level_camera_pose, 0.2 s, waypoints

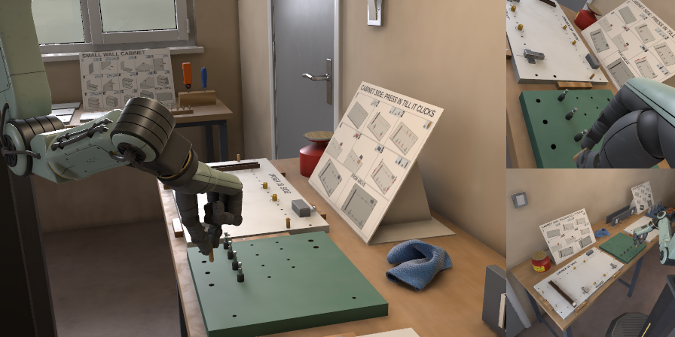R -85 382 873, 5 100 6, 60 -7 80, 0, tips 19 44 148, 22 65 150, 8 53 77, -13 50 69. Base. Camera 457, -1 28 96, 100 4 0
R479595468505600506560493580000t500500500i500500500m500500500r500500500 B500500500

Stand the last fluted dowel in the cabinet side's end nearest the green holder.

R480592480504600506560492580000t502510497i502491496m500501499r500501499
